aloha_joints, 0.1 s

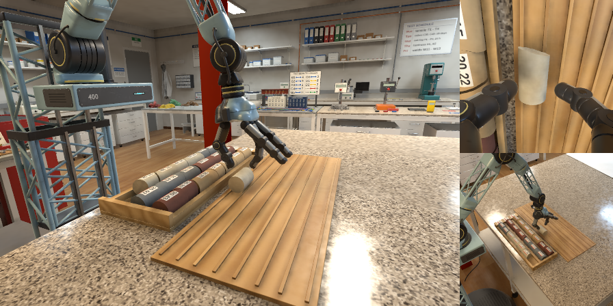R joints 6 40 6 116 -13 18 12, 670 -7 88, 11 0 -99, 99 -1 11, 46, tips 0 -36 176, 30 125 157, 0 34 178, -30 125 157. Torso joints 675. Base. Camera 931 -636 301, -41 87 -27, 91 42 -3
[0.098, 0.705, 0.106, 2.025, -0.224, 0.316, 0.201, 0.30, 0.000, -0.036, 0.176, 0.030, 0.125, 0.157, 0.000, 0.034, 0.178, -0.030, 0.125, 0.157, 0.675, 0.000, 0.000, 0.000]

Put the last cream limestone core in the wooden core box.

[0.085, 0.746, 0.091, 2.020, -0.229, 0.278, 0.206, 0.30, 0.000, -0.036, 0.176, 0.030, 0.125, 0.157, 0.000, 0.034, 0.178, -0.030, 0.125, 0.157, 0.675, 0.000, 0.000, 0.000]
